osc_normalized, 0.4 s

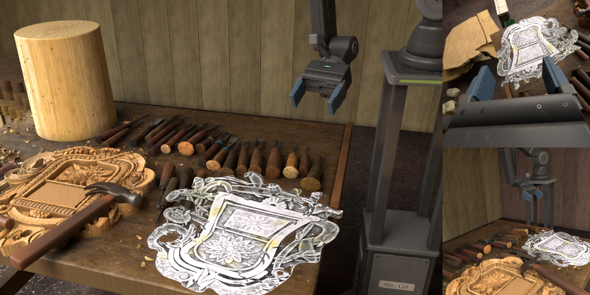R 244 62 233, 36 82 -44, 91 -41 -3, 80. Camera 245 1000 614, 20 -86 -47, -98 -20 -4

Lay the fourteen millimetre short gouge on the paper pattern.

[0.374, -0.281, -0.196, -0.222, 0.030, 0.062, 0.49]
